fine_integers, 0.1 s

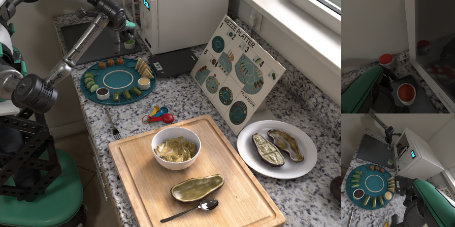R 472 -330 290, 0 0 -100, 50 87 -1, 29, tips 16 16 107, 16 78 108, 6 43 75, -10 41 66, -21 39 59. L 619 357 55, 41 -4 -91, -7 -100 1, 42, tips 15 -8 124, 15 -86 125, 7 -43 74, -10 -40 66, -22 -39 59. Base. Camera 211 -1401 973, 29 68 -67, 92 -39 0
47249,-33045,28957,-8087,-30333,72,2936,1557,1615,10717,1637,7780,10773,614,4323,7459,-967,4056,6572,-2144,3892,5930,61895,35746,5501,30465,-1100,6620,4203,1512,-751,12449,1509,-8576,12534,654,-4330,7384,-1003,-4027,6586,-2161,-3926,5925,0,0,0

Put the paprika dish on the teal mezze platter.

47173,-33042,28996,-8085,-30333,64,2900,1526,1677,10712,1635,7782,10769,614,4320,7415,-971,4061,6501,-2115,3893,5884,63210,35573,3692,30455,-1130,6698,4245,1516,-696,12448,1511,-8591,12534,655,-4356,7363,-1005,-4035,6555,-2111,-3955,5836,7,-5,0
